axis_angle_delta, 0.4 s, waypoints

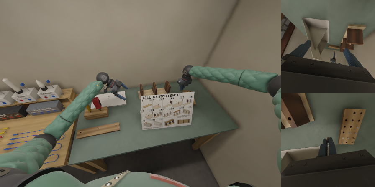R 880 -337 146, 0 0 -100, 26 -97 0, 6. L 713 165 230, 0 -70 -71, 100 1 0, 110. Base. Camera 145 4 859, 67 5 -74, 7 -100 0

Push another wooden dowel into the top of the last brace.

right position: 5.3 8.9 4.4; rotation: -0.19 -0.98 0.00 0.2; gripper: 0.0
left position: 0.0 0.1 0.0; rotation: -0.74 -0.67 0.03 0.1
base: 0.0 0.0 0.0
